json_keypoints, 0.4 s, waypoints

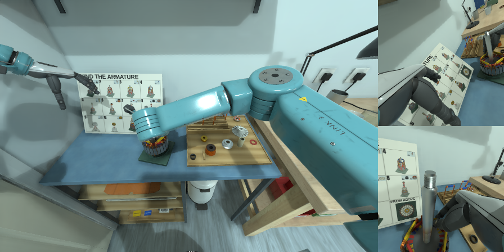R 568 12 941, 41 32 -86, 58 -82 -3, 0, tips 16 37 125, 17 54 126, 6 45 62. L 667 290 1067, -5 -14 -99, -68 73 -7, 96, tips 15 12 123, 21 -106 124, 4 -106 125. Base. Head -12 42. Camera 177 -17 1303, 73 -15 -67, -21 -98 0
{"right": {"points": [518.7, -26.7, 1043.7, 561.8, 19.7, 941.3, 573.3, 3.4, 940.7], "thumb": [15.6, 36.8, 125.0], "index": [17.0, 53.5, 126.2], "middle": [6.5, 44.6, 62.4]}, "left": {"points": [672.9, 306.7, 1185.6, 627.0, 331.9, 1063.0, 706.1, 247.4, 1070.9], "thumb": [15.2, 12.0, 123.1], "index": [21.2, -105.7, 124.2], "middle": [4.1, -106.2, 125.3]}, "base": [0.0, 0.0, 0.000], "head": [-0.209, 0.734]}

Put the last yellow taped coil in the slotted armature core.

{"right": {"points": [518.8, -26.6, 1043.7, 559.4, 23.3, 941.4, 575.8, -0.1, 940.5], "thumb": [15.4, 30.7, 124.0], "index": [15.0, 67.2, 125.7], "middle": [6.5, 43.6, 67.5]}, "left": {"points": [672.9, 306.8, 1185.6, 627.0, 332.0, 1063.0, 706.1, 247.5, 1070.9]}, "base": [0.0, -0.1, 0.000]}
